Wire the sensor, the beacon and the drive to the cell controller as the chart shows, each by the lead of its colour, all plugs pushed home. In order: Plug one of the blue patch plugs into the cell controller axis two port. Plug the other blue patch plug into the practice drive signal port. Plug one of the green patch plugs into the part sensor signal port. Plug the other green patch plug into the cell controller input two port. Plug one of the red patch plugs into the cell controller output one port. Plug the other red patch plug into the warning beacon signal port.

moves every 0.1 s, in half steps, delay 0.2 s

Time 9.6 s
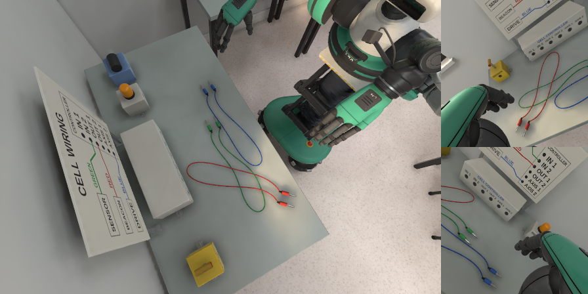C572 R513635383500600499418499442096t515488623i521606624m504606625r487607622l472604602e556593480 L576629306500600500581500558096t515512623i521394624m504394625r487393622l472396602e662615278

hold
B502500500
B506500498
B511501496
B517501495
B523501494
B528502492
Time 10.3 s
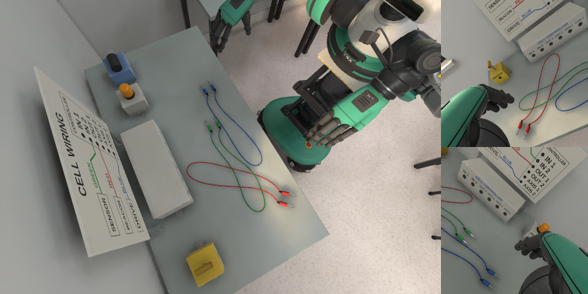C572 R511635382500600499418499443096t515488623i521606624m504606625r487607622l472604602e555593479 L573629304500600500582500558096t515512623i521394624m504394625r487393622l472396602e660615276

B532502490
B535502489
B538502489
B540502489
B541502488
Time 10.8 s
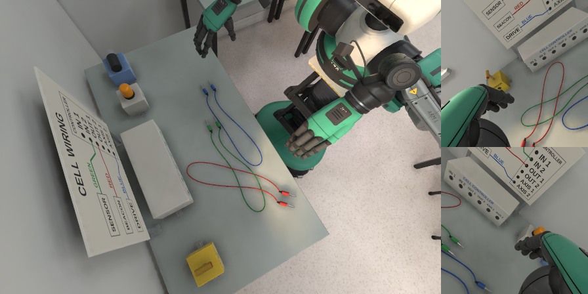C572 R496635376500600499416499446096t515488623i521606624m504606625r487607622l472604602e542593471 L555629296500600500584500555096t515512623i521394624m504394625r487393622l472396602e639615264

B541502488
B540502488
B538502489
B535502490
B532502491
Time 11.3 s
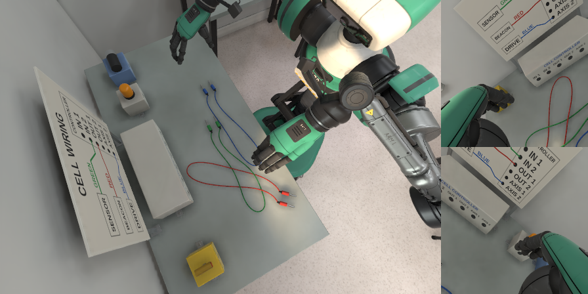C572 R479636370500600499414500450096t515488623i521606624m504606625r487607622l472604602e531593464 L535629288500600500586500551096t515512623i521394624m504394625r487393622l472396602e621615254

B528502492
B523501493
R503498501 L503498501 B517501494
B512501496
hold
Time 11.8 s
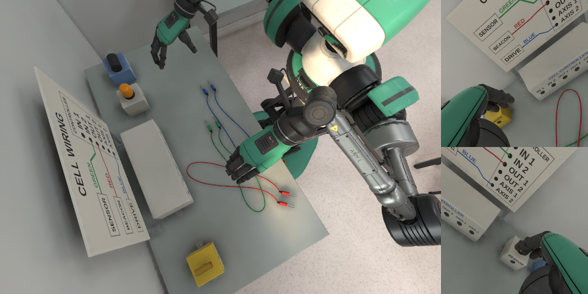C572 R466636366500600500412500452096t515488623i521606624m504606625r487607622l472604602e520593458 L520629282500600500587500549096t515512623i521394624m504394625r487393622l472396602e603615245

hold
hold
hold
hold
hold
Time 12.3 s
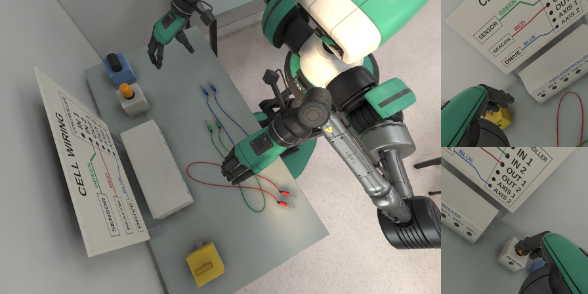C572 R465635366500600499412499453096t515488623i521606624m504606625r487607622l472604602e518593457 L518629281500600500588500548096t515512623i521394624m504394625r487393622l472396602e600615243

Rm500497500
Ri498500500m500480498r500487501l500497502
Ri496500500m501453483r500460494l502476507
Ri495500500m502444459r502439468l506444494
Rm502459454r503448451l507438465
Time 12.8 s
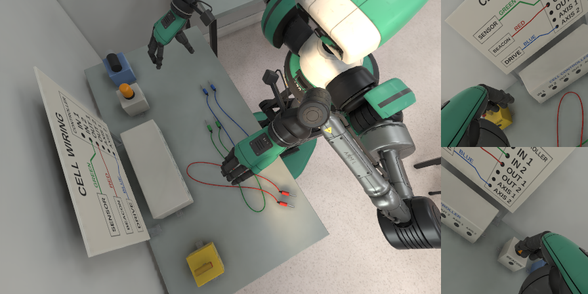C572 R465635365500600499412499453096t515488623i520606624m504594625r487599622l472603603e518593457 L518629281500600500588500548096t515512623i521394624m504394625r487393622l472396602e600615243

Ri498500500m502483466r502474452l505460454
Rr501494473l502489463
Rr500500490l500500487
Rl501500497
Rr500500499l501500498
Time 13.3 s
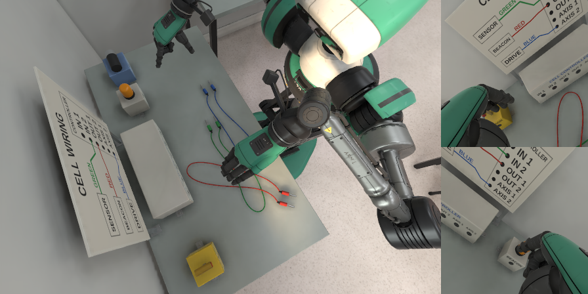C572 R465635365500600499412499453071t515488623i516605624m507544575r490540568l479538563e518593457 L518629281500600500588500548096t515512623i521394624m504394625r487393622l472396602e600615243

R498498501498500501500l501500498
R494496505495502503500
R490496507491504504500l500501499e510504511
R486494509488504503500e513504514
R483492510486506504500e515508517
R479492512483506506500e515514522
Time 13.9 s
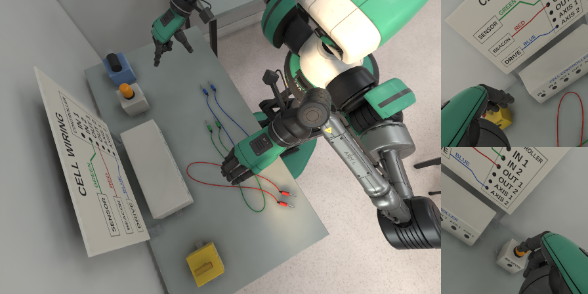C572 R463635366498600496411496454072t515488623i516605624m507543575r490540566l479538560e519594458 L518629281500600500588500548096t515512623i521394624m504394625r487393622l472396602e600615243

R477492513478506506500e516518525
R478488515475506507500e518522529
R478488515471506509500e519528531
R478486510468504508500e518532529
R478486506467502509500e515536528
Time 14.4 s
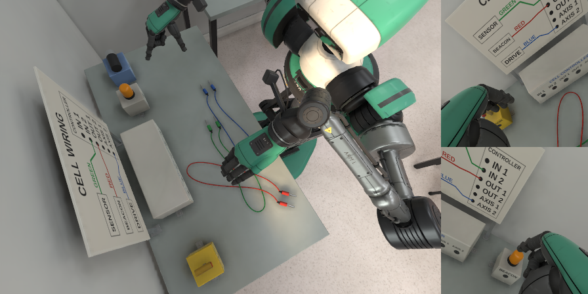C572 R458633369493597478410485460072t515488623i516605624m507543575r490540566l479539560e523598464 L518629281500600500588500548096t515512623i521394624m504394625r487393622l472396602e600615243

R481484502463500511500e513542527
R486480498460498510500e514544529
R493480490459494511500e507548523
R498478481459492511500e500552520
R507476472457488511500e496554515
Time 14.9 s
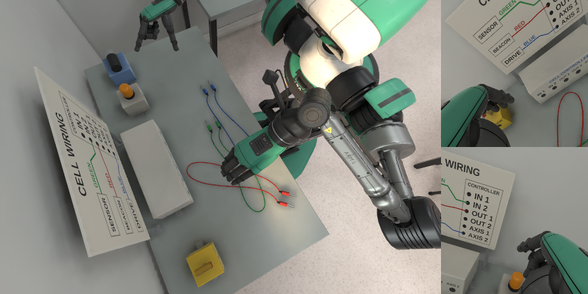C572 R452628369485584449411465469072t515488623i516605624m507543575r490540566l479539560e527608472 L518629281500600500588500548096t515512623i521394624m504394625r487393622l472396602e600615243

R514472465455482512500e491552509
R519458460455476521500e481558502
R520444458456472538500e471558496
R529436453461466558500e463552487
R547442449468460568500e457544478
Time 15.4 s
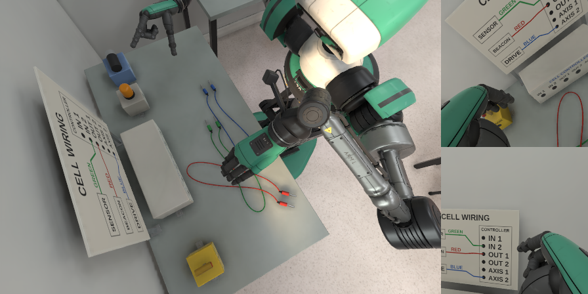C572 R454619360486555418421444476072t515488623i516605624m507543575r490540566l479539560e525623475 L518629281500600500588500548096t515512623i521394624m504394625r487393622l472396602e600615243

R568458446475456574500e450544473
R592478446480448576500e447538467
R612506447487442577500e446522461
R627536451498436576500e447506457
R632566460506432574500e447498454
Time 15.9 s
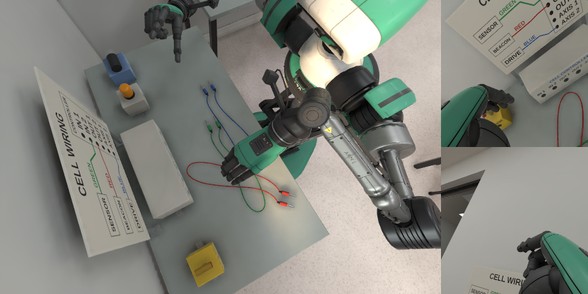C572 R470606346498525403478405476072t515488623i516605624m507543575r490540566l479539560e514635469 L518629281500600500588500548096t515512623i521394624m504394625r487393622l472396602e600615243

R626594476516430572500e450492450
R615614495522428571500e455484451
R601624512530426572500e457472445
R582628530534424572500e459460440
R557626546536424572500e463454440
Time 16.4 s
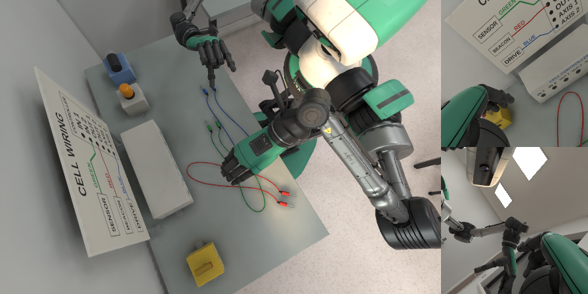C572 R505626338535543417555419482072t515488623i516606624m507543575r490540566l479539560e501634458 L518629281500600500588500548096t515512623i521394624m504394625r487393622l472396602e600615243

R526618561540426567500e468448437
R495600569543430564500e476442439
R470576574546438560500e486438442
R454556577546446556500e492442451
R444534573546454551500e498444453
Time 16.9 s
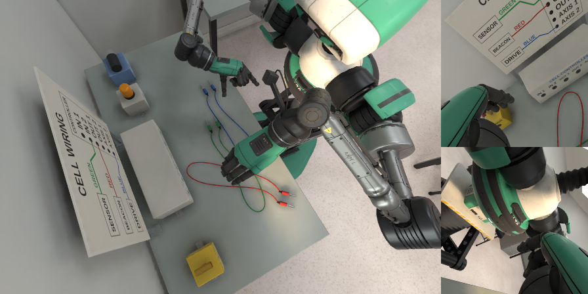C572 R517659353535587466593469517072t515488623i516606624m507543575r490540566l479539560e493622443 L518629281500600500588500548096t515512623i521394624m504394625r487393622l472396602e600615243

R438514565545460545500e502448462
R438500556541468540500e505452464
R442490547536476534500e507460472
R452482540531480528500e508466479
R463482530525486521500e507474481
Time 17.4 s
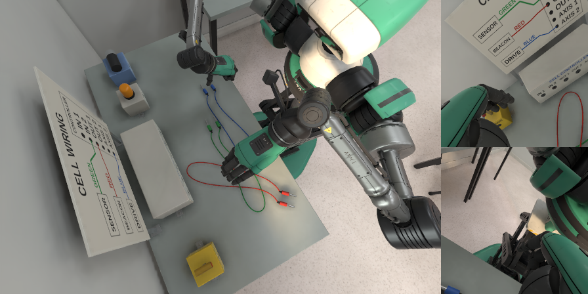C572 R501667374498599512588496548072t515488623i516606624m507543575r490540566l479539560e493608432 L518629281500600500588500548096t515512623i521394624m504394625r487393622l472396602e600615243

R476486520518490516500e505482487
R486492509511494508500e502490490
R495496503
hold
hold
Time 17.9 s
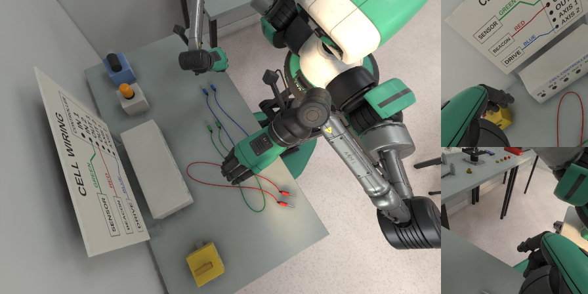C572 R491663382479593530582500557072t515488623i516606624m507543575r490540566l479539560e494602428 L518629281500600500588500548096t515512623i521394624m504394625r487393622l472396602e600615243

R496512497t500505501i500496501
R490526493t500510501i500490501
R486548489t500511501i500489501
R482566484t500511500i499487497
R482576486t500511495i499487489
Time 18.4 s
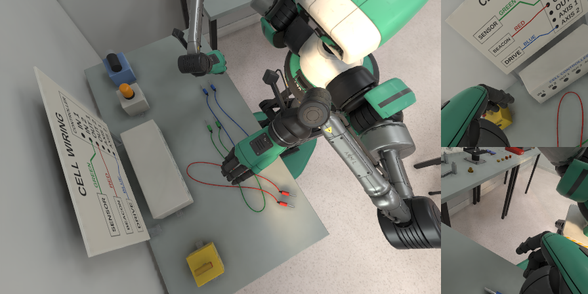C572 R489669381479593531582500558058t515497624i516596625m507543575r490540566l479539560e493604426 L518629281500600500588500548096t515512623i521394624m504394625r487393622l472396602e600615243

R488578488498500501500t500512488i501486483
R497580495t500512483i501489486e487524477
R504578498t501509486i502490492e489522481
R507558501t501511492i501490498e490524489
R509534505t501511498i501489500e495516498
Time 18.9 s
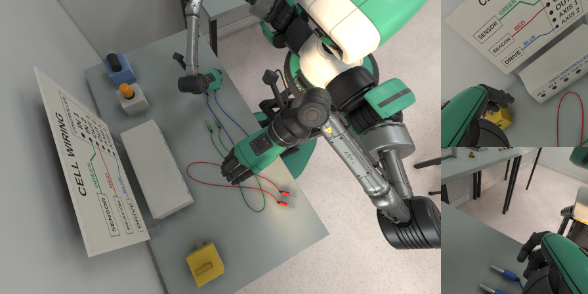C572 R487688378479593531582500557032t516513611i516577609m507543575r490540566l479539560e489610420 L518629281500600500588500548096t515512623i521394624m504394625r487393622l472396602e600615243

R506516504t501512499i500495500
Ri501495500
Rt501505500i501496500
Rt501500500
Rt500499500i500498500
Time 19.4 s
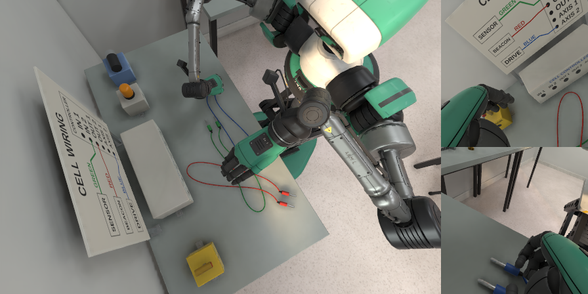C572 R488695379478593531582500557011t517529606i518566608m507543575r490540566l479539560e488614419 L518629281500600500588500548096t515512623i521394624m504394625r487393622l472396602e600615243

Rt500501500
Rt500500499i500498499m500500499l500500499
Rt500499500i499500500
Rt500501500i500501500
Ri500501500
hold
Rl500500501
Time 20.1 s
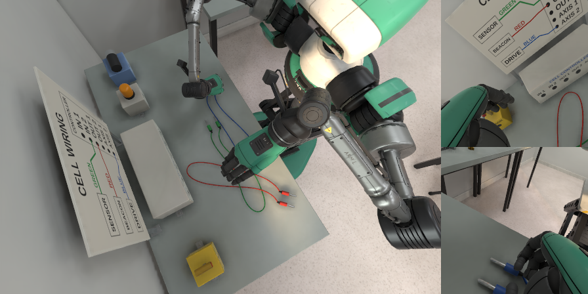C572 R488694379478593530582500557009t518529606i518563608m507543574r490540566l479539559e488614419 L518629281500600500588500548096t515512623i521394624m504394625r487393622l472396602e600615243

hold
R511510506500504500500
R524522513500508500500
R527528516500510500500
R522530514500508500500
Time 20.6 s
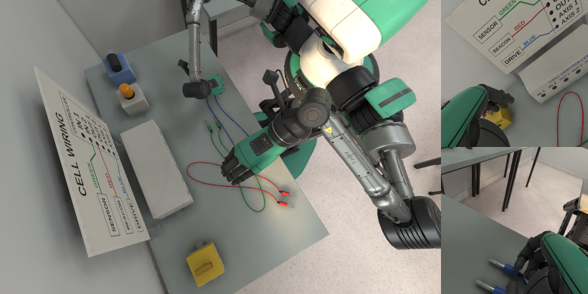C572 R489696379479593531583500556008t518531606i518563607m507543574r490540566l478539560e488614419 L518629281500600500588500548096t515512623i521394624m504394625r487393622l472396602e600615243

R519526511
R515516508500502500500
R512510507
R511514508
R508518507e496522506
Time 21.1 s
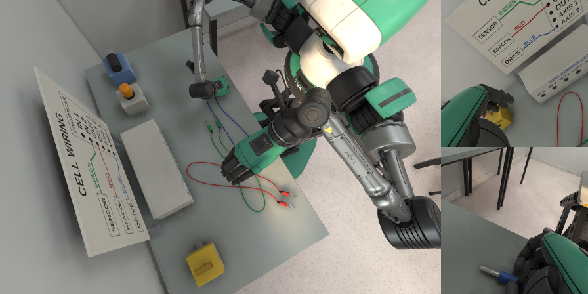C572 R495702382480593532585501552008t518530606i518563607m507543574r490540566l478539560e487617421 L518629281500600500588500548096t515512623i521394624m504394625r487393622l472396602e600615243

R504518503t498500500e495526509
Rt499500500e497516504
R501508502
Ri499501501
Ri499501502
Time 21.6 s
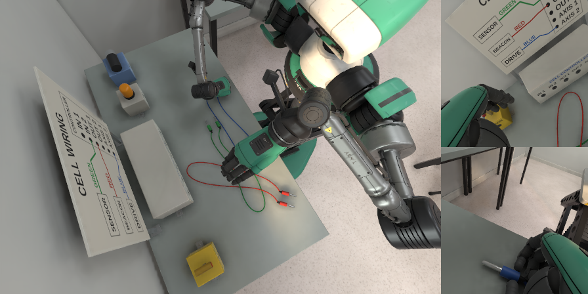C572 R496704384480593532585500552007t518531605i518563607m507543574r490540566l478539560e487620423 L518629281500600500588500548096t515512623i521394624m504394625r487393622l472396602e600615243

Rt498500501
R500506500t499504501i500497501
R499502498
R497502499i500496501
Rt499503501i500496501
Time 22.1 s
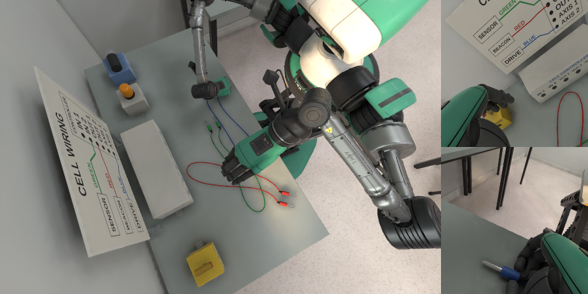C572 R496704383480593532585500552005t518532606i518562607m507543574r490540566l478539560e487620423 L518629281500600500588500548096t515512623i521394624m504394625r487393622l472396602e600615243

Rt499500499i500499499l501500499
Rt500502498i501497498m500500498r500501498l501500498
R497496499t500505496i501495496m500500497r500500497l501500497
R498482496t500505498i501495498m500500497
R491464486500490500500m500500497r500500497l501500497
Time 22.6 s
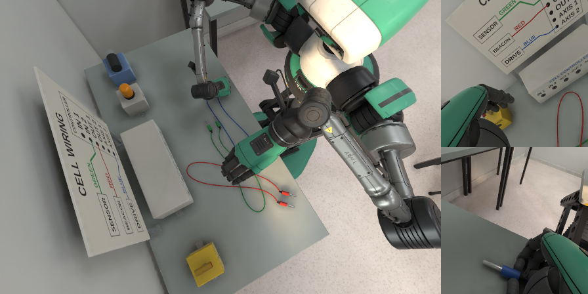C572 R496704383480593532586500552002t518534605i518559607m507543573r490540565l479539559e487620423 L518629281500600500588500548096t515512623i521394624m504394625r487393622l472396602e600615243

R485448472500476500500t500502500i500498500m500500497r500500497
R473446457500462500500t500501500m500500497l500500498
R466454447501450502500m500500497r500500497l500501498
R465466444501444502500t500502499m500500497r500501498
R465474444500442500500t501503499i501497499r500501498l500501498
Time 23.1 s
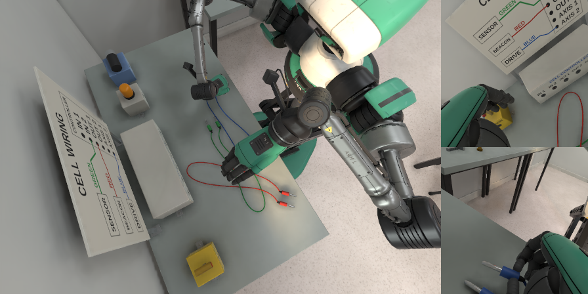C572 R491693376475593527573500568002t518534606i518559607m507543568r490540561l479539555e487616419 L518629281500600500588500548096t515512623i521394624m504394625r487393622l472396602e600615243

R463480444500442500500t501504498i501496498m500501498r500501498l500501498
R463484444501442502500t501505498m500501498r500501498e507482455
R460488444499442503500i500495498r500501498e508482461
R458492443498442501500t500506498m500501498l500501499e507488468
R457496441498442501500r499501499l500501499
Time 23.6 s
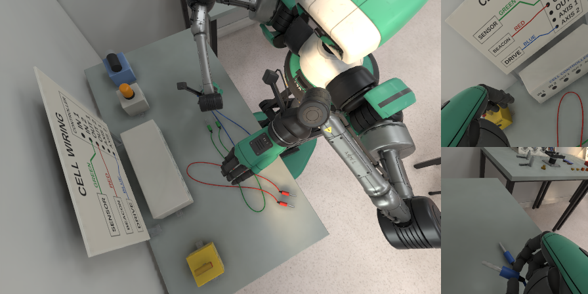C572 R481687361464593511529500596002t518535606i519559607m507544564r490541558l479541552e488612405 L518629281500600500588500548096t515512623i521394624m504394625r487393622l472396602e600615243

R455502442499442503500t500507497i501494497r499501499
R449508438499442503500i501493497
R443512434500442500500r500501499
R439522436500450500500
R440530442498460501500
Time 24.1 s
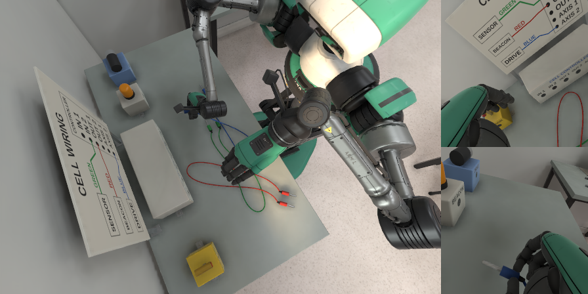C572 R468687344464593492477500597002t518535606i518558608m507545563r490542557l478542551e490610398 L518629281500600500588500548096t515512623i521394624m504394625r487393622l472396602e600615243

R451530457496476502500
R467524476498490501500
R482516491
Rt501506497
Rt501504499i501496498
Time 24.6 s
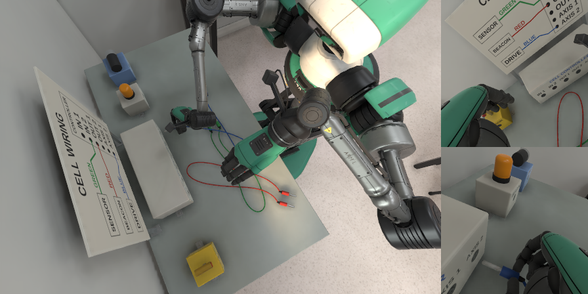C572 R456694332467593483454499589002t518535606i518558608m507545563r490543556l478542551e489614393 L518629281500600500588500548096t515512623i521394624m504394625r487393622l472396602e600615243

R501498502498500501500t501502499i501497498m500500501
Rm500499502r500500501l501499501
Rr500500502
R495500503499496503500t500503499m500499502l501499502
R487498506497490504500
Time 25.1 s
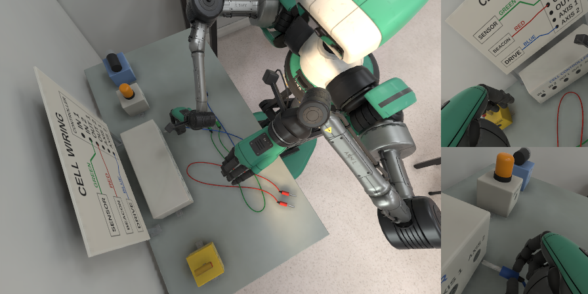C572 R456694332467593482453500588002t519534606i519558608m507545564r490543557l478541552e489615393 L518629281500600500588500548096t515512623i521394624m504394625r487393622l472396602e600615243

R485498505497492504500
R487498501
R491500495
R492500493
R491500495
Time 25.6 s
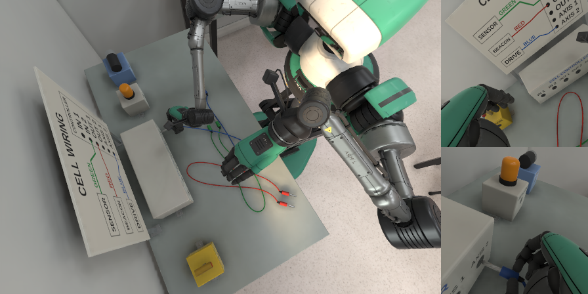C572 R453694332466592480449500586002t519534606i519558608m507544566r490543558l479541553e489614395 L518629281500600500588500548096t515512623i521394624m504394625r487393622l472396602e600615243

R491498495
R492498497
hold
R500500500
hold
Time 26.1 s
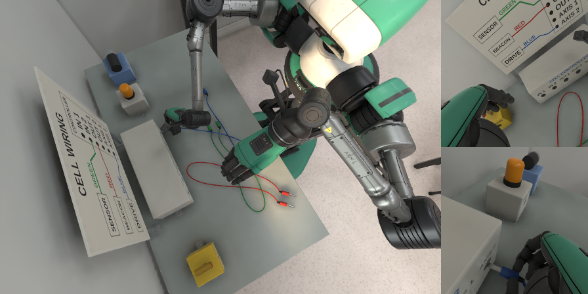C572 R450694331466592480449500586002t519534606i519558608m507544566r490543558l479541553e489615394 L518629281500600500588500548096t515512623i521394624m504394625r487393622l472396602e600615243

Rr500499500
R500500500t501506497i501494497
R499500498t501510495i501491495
R496500497m500501498r500501498l500501499
R493500494
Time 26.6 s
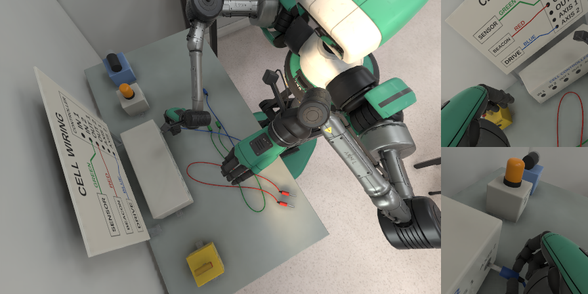C572 R450694331466592480449500586001t519535606i519558607m507544566r490542559l479541553e489615393 L518629281500600500588500548096t515512623i521394624m504394625r487393622l472396602e600615243

R490500493t501511495i502490495l500501498
R486500493t502513494i502488493m500500499
R483500492t503515492i503486491r500500499
R483500492t504517491i504484490
R485500492t505519489i504482488
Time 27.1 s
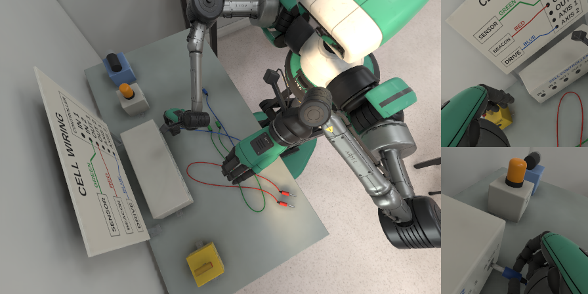C572 R449694330466592480449500586001t517535606i518558608m507545563r490543557l478542551e489616393 L518629281500600500588500548096t515512623i521394624m504394625r487393622l472396602e600615243

R483500492t505520488i504481487
R482500491
R480500490
R476500487500498500500t505520488m500500499
R474500486
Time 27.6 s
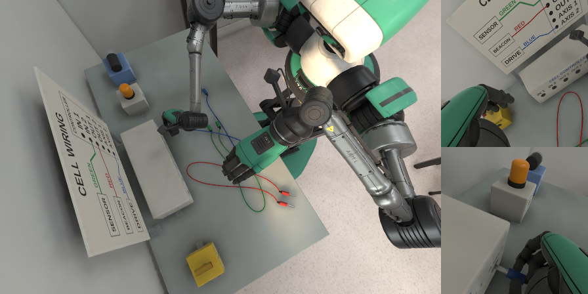C572 R448694329466592480450500586001t515536605i518558608m507545563r490543556l478542551e489617392 L519629281500600500588500548096t515512623i521394624m504394625r487393622l472396602e600615243

R472500487
R471500485
hold
R481500493
R499502503t503516492i503484490
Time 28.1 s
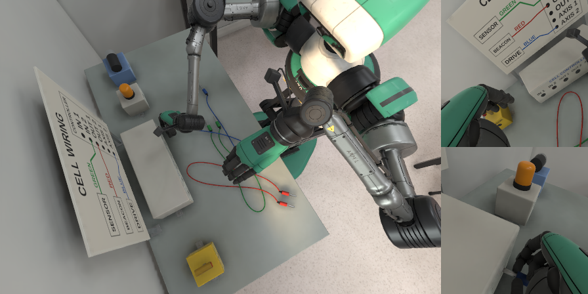C572 R445694327466592480449500586000t514538604i519556606m507545562r490543556l478542551e489617390 L519629281500600500588500548096t515512623i521394624m504394625r487393622l472396602e600615243

R508500507
R508500507
Rt503516489
hold
hold
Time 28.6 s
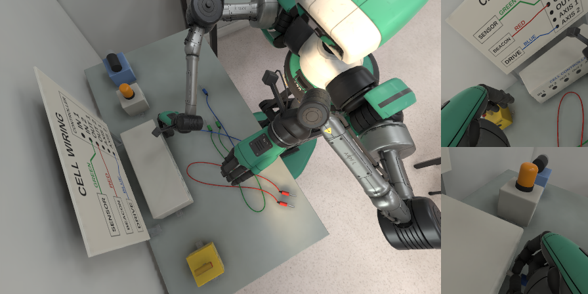C572 R444694327466592480449500586000t517540605i519555607m507545562r490543556l478542551e489617390 L518629281500600500588500548096t515512623i521394624m504394625r487393622l472396602e600615243

Rt501515490i503485490
R503500505t500507496i501493496
R505500506t499500500i500500501
R508500507t500499500i500501500
Rt500499500i500502500
Rt499498499i500503499
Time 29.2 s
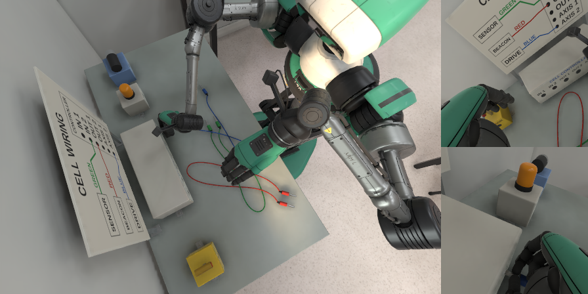C572 R445694328466592480449500586000t518539606i519554607m507545562r490543556l478542551e489617391 L518629281500600500588500548096t515512623i521394624m504394625r487393622l472396602e600615243

Rt498496501i500505500
R504502503t497495499i499505500
hold
Ri500501500
R509502505t499496500i500502500m500499505r500499502l500498504e502492499
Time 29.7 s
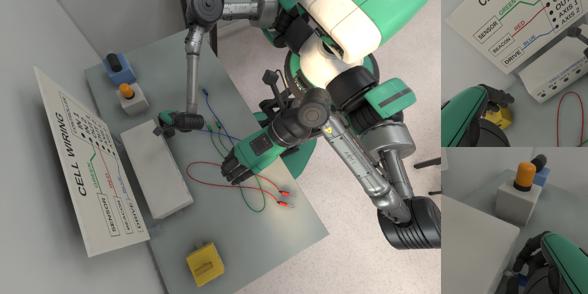C572 R445694328466592480449500586004t518533606i518560607m507545562r490543556l478542551e489617391 L518629281500600500588500548096t515512623i521394624m504394625r487393622l472396602e600615243

R518504509t499496501i500502501m500499506r500498506l500499503
R526506512m499501507r500499504l501498506
R526506512t501501501m499500506r500499503l501499504
R519506507m500500505r500500502l500500503
R508502503m500500502l500500502
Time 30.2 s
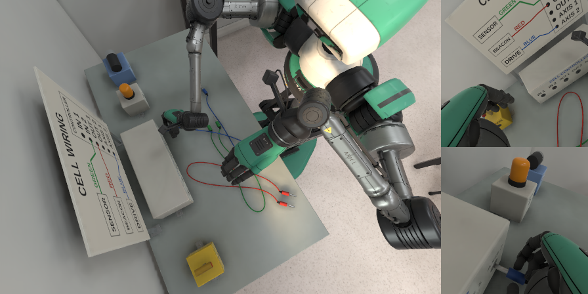C572 R449695330466592480449500586010t516529606i518563608m506545569r490541561l479540556e489616392 L518629281500600500588500548096t515512623i521394624m504394625r487393622l472396602e600615243

Rm500500502r500500502l500500502
Rt500501500i500498500m500500502r500499504
Rt500505500i500495500
R500498500i500495500
Ri500495500
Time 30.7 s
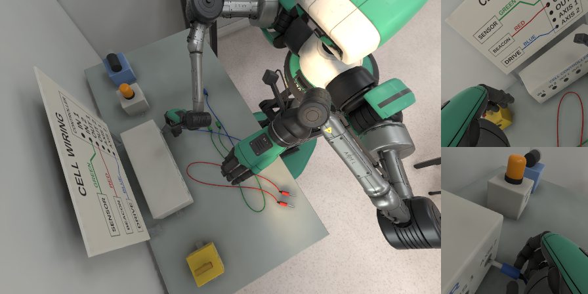C572 R451696331466592480449500586007t517531606i518562608m506544574r490540565l479539559e489615393 L518629281500600500588500548096t515512623i521394624m504394625r487393622l472396602e600615243

Rt500498499i500499499
Rt501501498i501496497m500500499r500501499l500500499
Rt501504497i501494496m500500497r500500497l500500497
Rt501506497l501500497
Rt500507498i501494498m500500497r500500497
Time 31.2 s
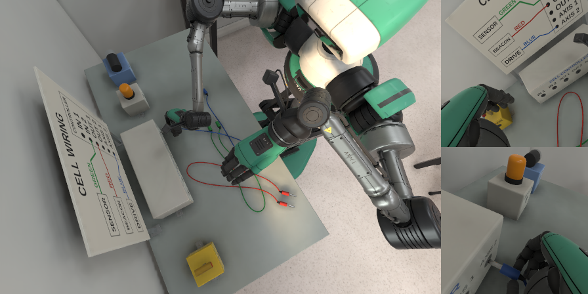C572 R451696331466592480449500586003t518533606i518558607m506544574r490540566l478539559e489615393 L518629281500600500588500548096t515512623i521394624m504394625r487393622l472396602e600615243

Rt500505498i501495498m500500497r500500497l501501498
Rt500503499i501497499m500500497l500501498
R499500498t500502499i500498499m500500497r500500497l500500498
Rm500500497l500500498
R500496500m500500497r500501498l500501498
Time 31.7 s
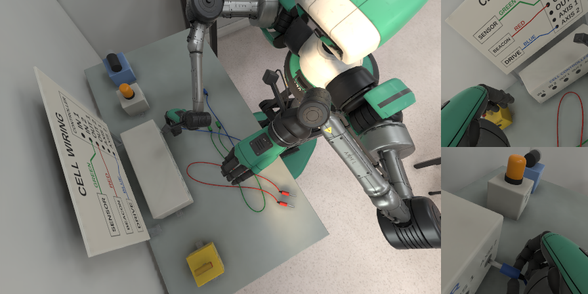C572 R451696331466592480449500586001t518534606i519558607m507544569r490540561l479540555e489615393 L518629281500600500588500548096t515512623i521394624m504394625r487393622l472396602e600615243

R498490501l500501499
hold
R500496500
hold
hold
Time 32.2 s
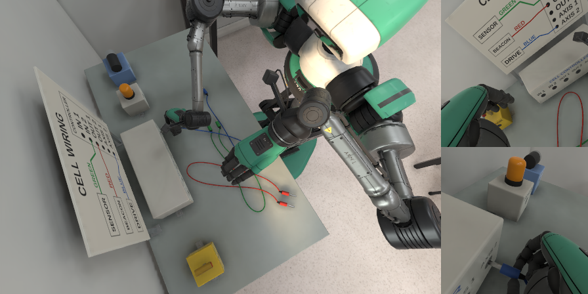C572 R451695330466592480449500586002t517534606i518558608m507544565r491541559l479541553e489615393 L518629281500600500588500548096t515512623i521394624m504394625r487393622l472396602e600615243

R499498498i501496498m500500501r499501500l500500501
R498498496t501506498i502493497
R495500494t501509496i502490495m500500499r499501499l500500499
R490500493t502512494i502488493m500501498r500501498
R488500493t502513493i502487492
R487498491t503515492i503486492m500501498r500501498l500501499
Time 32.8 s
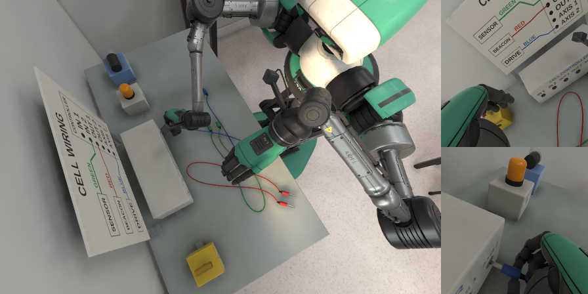C572 R450695330466592480449500586000t517535605i519557607m507544565r490542559l478541553e489615392 L518629281500600500588500548096t515512623i521394624m504394625r487393622l472396602e600615243

R484496490t503516491i503485491l500501499
R482496491t504518490i504483489
R482494491
R480494490t505519489i504482488
R479492488t505519488
